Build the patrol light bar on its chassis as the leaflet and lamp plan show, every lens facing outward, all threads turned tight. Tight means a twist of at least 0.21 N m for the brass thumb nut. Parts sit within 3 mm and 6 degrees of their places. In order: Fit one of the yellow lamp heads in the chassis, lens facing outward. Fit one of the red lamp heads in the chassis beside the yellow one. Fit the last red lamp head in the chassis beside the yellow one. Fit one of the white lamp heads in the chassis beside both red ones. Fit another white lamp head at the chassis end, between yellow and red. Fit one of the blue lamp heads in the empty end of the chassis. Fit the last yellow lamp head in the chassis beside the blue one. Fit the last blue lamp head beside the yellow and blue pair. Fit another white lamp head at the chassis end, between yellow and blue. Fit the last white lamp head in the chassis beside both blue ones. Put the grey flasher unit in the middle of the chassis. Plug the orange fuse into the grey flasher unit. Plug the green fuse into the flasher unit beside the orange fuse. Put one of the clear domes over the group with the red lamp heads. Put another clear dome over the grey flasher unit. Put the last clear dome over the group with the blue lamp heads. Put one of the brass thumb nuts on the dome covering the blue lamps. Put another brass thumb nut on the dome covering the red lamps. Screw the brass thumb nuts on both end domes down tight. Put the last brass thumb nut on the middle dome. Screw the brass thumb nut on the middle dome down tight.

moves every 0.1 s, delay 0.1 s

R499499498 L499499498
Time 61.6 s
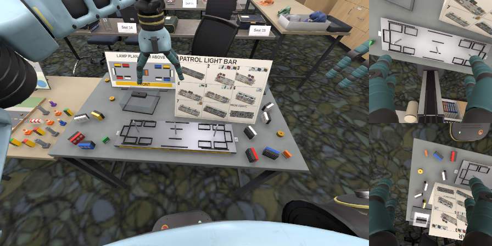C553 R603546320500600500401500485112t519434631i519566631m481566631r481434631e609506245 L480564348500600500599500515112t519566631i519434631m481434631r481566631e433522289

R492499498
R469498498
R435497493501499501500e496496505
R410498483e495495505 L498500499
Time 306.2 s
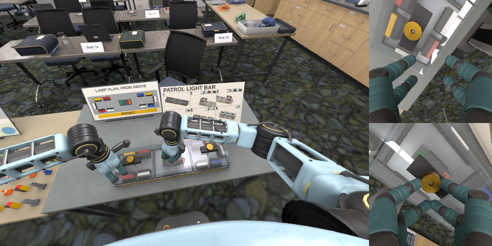C553 R488641314500600500567500574023t518481631i519520631m481506627r481494626e563590301 L434633295500600500565500424043t519530631i519470631m481470631r481529631e376561248

R492500495500551500500
R495500497500528500500
hold
hold
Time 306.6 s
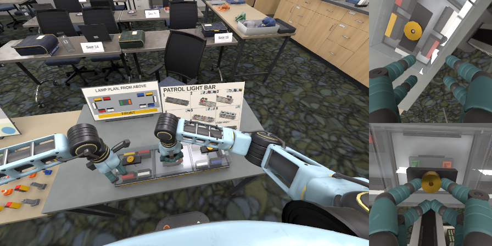C553 R485641312500600500598500518023t518481631i519520631m481506627r481494626e560595297 L434633295500600500565499424043t519530631i519470631m481470631r481529631e376561248

hold
hold
Rt500507498i500488496m500497498r500503498
R501501499500495500500t500499500i500499500m500501500r500500501
R504501500500476500500t500498500i500502500m500502500r500498500
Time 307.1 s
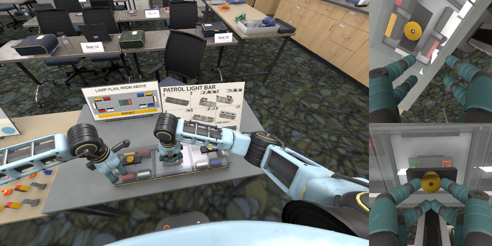C553 R485641312500600500599500515023t519481631i519521631m481506627r481494626e560596297 L434633295500600500565499424043t519530631i519470631m481470631r481529631e376561248

R507501502500454500500t500496500i500503500m500504500r500496500
R510500504500437500500t500493500i500506500m500511502r500489502e511482513
R510499507500429500500t500495500i500506500m500514503r500486503e511479514
R509499509500427500500i500503500m500513503r500487503e509478514
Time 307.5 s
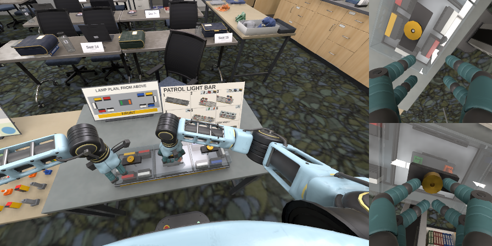C553 R487642313500600500585500553032t518477631i519526631m481511627r481490627e562593299 L434633295500600500565499424043t519530631i519470631m481470631r481529631e376561249

R508499510499427500500i500499500m500509502r500490502e507479513
R505498510499427500500r500494502
R503498511500427500500m500503501r500496501
R500498511500427501500m500502501
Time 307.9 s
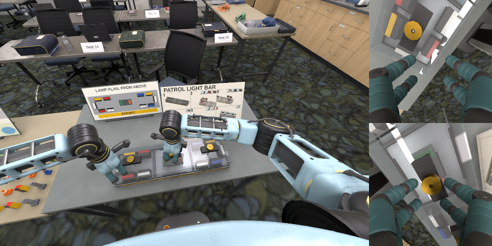C553 R489642316500600500517500599037t518474631i519527631m481524630r481476630e564586303 L434633295500600500565499424043t519530631i519470631m481470631r481529631e376561248

R497499511500427501500i500499500
R495499509500427500500
R493499507500427500500e490484508
R492499506500427500500e488484508
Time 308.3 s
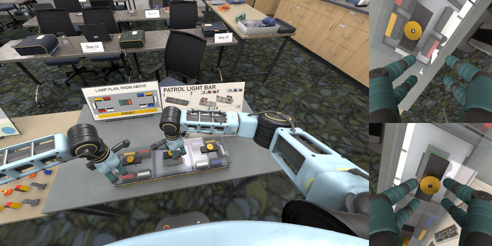C553 R488641320500600500438500578036t518474631i519526631m481526631r481475631e563581306 L434633295500600500565500424043t519530631i519470631m481470631r481529631e376561248

R490499504500427500500e488485507
R489499501500426501500e487488506
R490499499500426500500e487488505
R490499496500427500500
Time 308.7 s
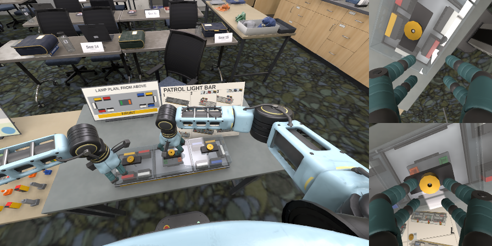C553 R485641322500600500400500506036t518474631i519526631m481526631r481474631e560576308 L434633295500600500565499424043t519530631i519470631m481470631r481529631e376561248

R491499494500427500500
R492500491500427501500
R494499490500427501500
R496499489500427500500e494490503
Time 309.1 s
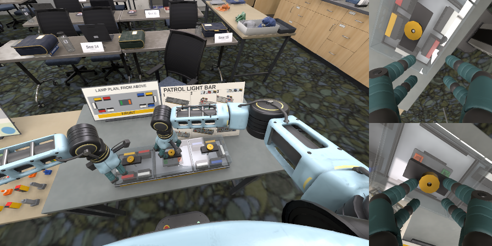C553 R481641320500600500429500429036t518474631i519526631m481526631r481474631e556573310 L434633295500600500565499424043t519530631i519470631m481470631r481529631e376561248

R498499488500427500500e495490503
R501500488500427500500e498489503
R503500487500427500500
R505499489500427501500
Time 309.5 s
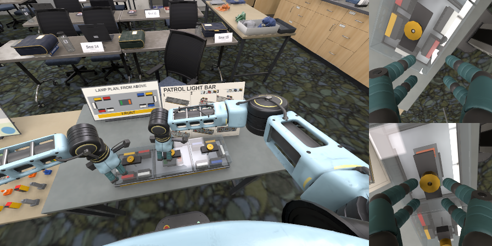C553 R480641317501600500506500400036t518474631i519526631m481526631r481474631e555570310 L434632295500600500565499424043t519530631i519470631m481470631r481529631e376561248

R508500489500427500500
R510499491500427500500
R510500493500430500500
R508499495500450500500
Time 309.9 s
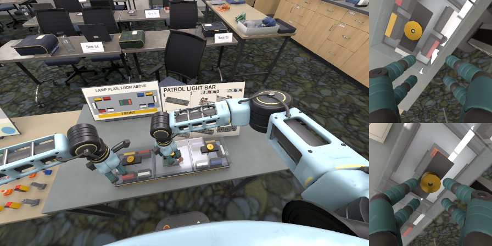C553 R482641313500600500578500438036t518474631i519526631m481526631r481474631e556567311 L434633295500600500565499424043t519530631i519470631m481470631r481529631e376561248

R505499497500472500500
hold
hold
hold
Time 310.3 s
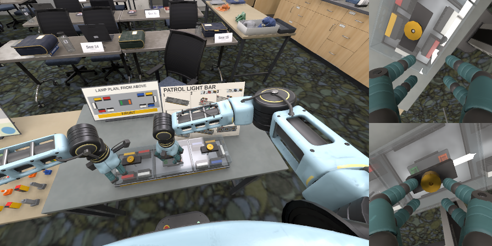C553 R484641312500600500597500477036t519474631i519526631m481526631r481474631e557566312 L434633295500600500565499424043t519530631i519470631m481470631r481529631e376561248

R501500500
hold
Rt500511500i500488500m500488500r500511500
R501500499500501500500
R500499500500513500500t500512500i500488500m500488500r500511500e499499500
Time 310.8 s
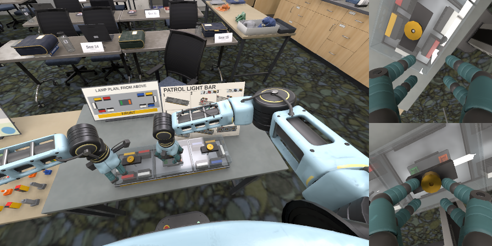C553 R484641312500600500597500478026t518479631i519522631m481521631r481479631e557566311 L434633295500600500565499424043t519530631i519470631m481470631r481529631e376561248

R496499501500535500500t500501499i500495498m500498498r500501499
R494500504500555500500t500506496i500487494m500493495r500507496
R493500506500567500500t500511494i500479490m500486492r500513493
R494500508500572501500t500512495r500514494e494508498
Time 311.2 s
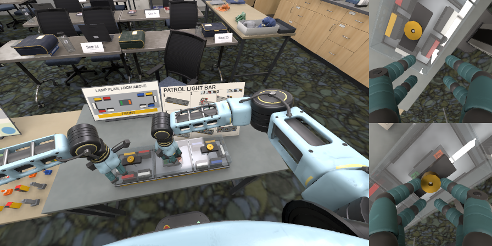C553 R482641313501600500581499441023t518481631i519520631m481512628r481487629e556567311 L434633295500600500565499424043t519530631i519470631m481470631r481529631e376561248

R495499509501573500500t500514495i500478491m500489495r500511495e495506498
R497499510501573500500m500493497r500507497e497506498
R500499511500573500500e499508498
R502499510500574500500e502508498
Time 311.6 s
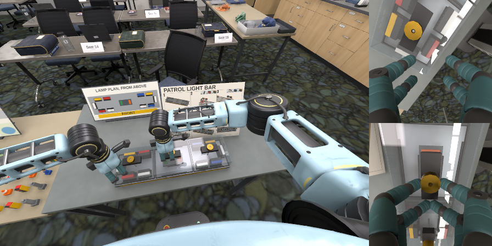C553 R480642317500600500510500401022t518481630i519520631m481505626r481493626e555570310 L434633295500600500565499424043t519530631i519470631m481470631r481529631e376561248

R505499510500574500500
R507499509500573500500
R509499507500573500500
R510499505501573500500
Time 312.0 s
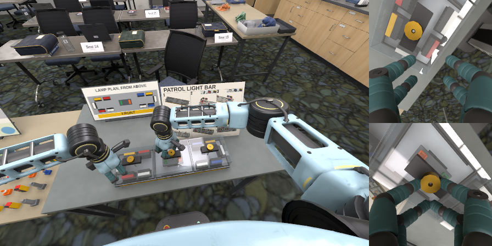C553 R482641320500600499432500426022t518481630i519520631m481505626r481493626e556572310 L434632295500600500565499424043t519530631i519470631m481470631r481529631e376561248

R511499503500574500500e509508497
R512499501500574500500
R512499498500573500500
R512499496500573499500
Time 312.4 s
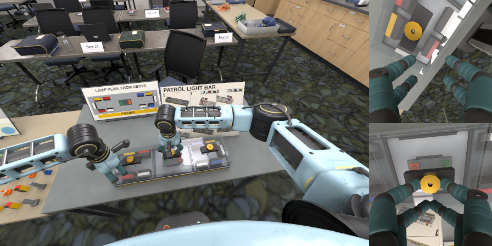C553 R485641322500600500400500502022t518481630i519519631m481505626r481493626e559575308 L434632295500600500565499424043t519530631i519470631m481470631r481529631e376561248

R511499494500573499500
R510499492500574500500e509512494
R508499490500574500500
R506499489500574500500
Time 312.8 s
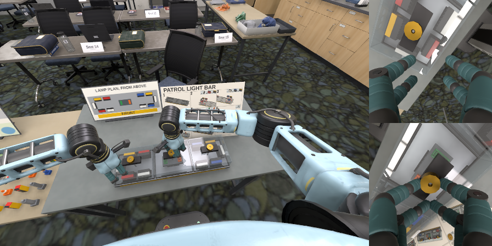C553 R488641320500600500435500576022t518481630i519519631m481505626r481493626e563580306 L434633295500600500565499424043t519530631i519470631m481470631r481529631e376561248

R503499488500573500500
R501499487500573500500
R499499487500573500500e499517490
R496499488500574500500e496516490
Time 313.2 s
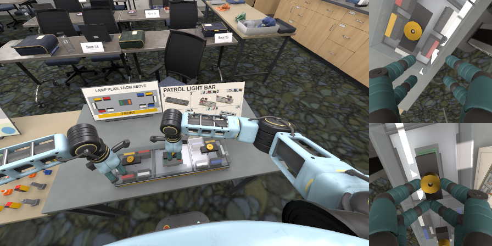C553 R489642316500600500513500599022t518481630i519519631m481505626r481493626e565585304 L434633295500600500565499424043t519530631i519470631m481470631r481529631e376561248

R494499489500574500500e493517490
R492499491500573500500e490518488
R491499493500573500500e488519487
R492499495500561500500e489515489
